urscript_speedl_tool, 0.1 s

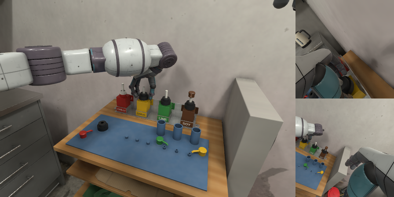R 173 -38 209, 0 100 0, 46 0 89, 119, tips 21 -14 152, 30 130 154, 6 130 155. L -13 353 757, 0 100 -1, 87 0 -50, 56, tips 21 -19 153, 30 -96 155, 6 -96 155. Camera 472, 1 44 90, 100 -2 0

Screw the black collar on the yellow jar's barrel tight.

speedl(in_tool([-0.002, 0.000, 0.000, 0.00, 0.00, 0.00]), a=5) # right
rq_move(0) # right
set_thumb([0.000, 0.000, 0.000]) # right
set_index([0.000, 0.000, 0.000]) # right
set_middle([0.000, 0.000, 0.000]) # right
speedl(in_tool([0.000, 0.002, 0.000, 0.00, 0.00, 0.00]), a=5) # left
rq_move(153) # left
set_thumb([0.000, -0.010, 0.000]) # left
set_index([0.000, 0.010, 0.000]) # left
set_middle([0.000, 0.010, 0.000]) # left
